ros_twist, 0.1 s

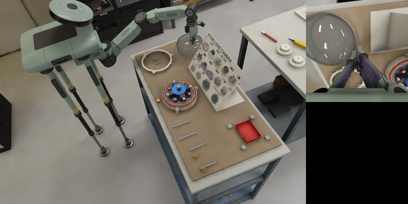R 815 -182 149, -3 -8 -100, -13 -99 8, 0. Base. Camera 239 -1401 1312, 10 59 -80, 93 -35 -14

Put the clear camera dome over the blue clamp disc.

twist: {linear: {x: 0.061, y: 0.007, z: -0.007}, angular: {x: -0.05, y: 0.03, z: 0.37}}
gripper: {position: 0.000}
cmd_vel: {linear: {x: 0.000, y: 0.000}, angular: {z: 0.00}}
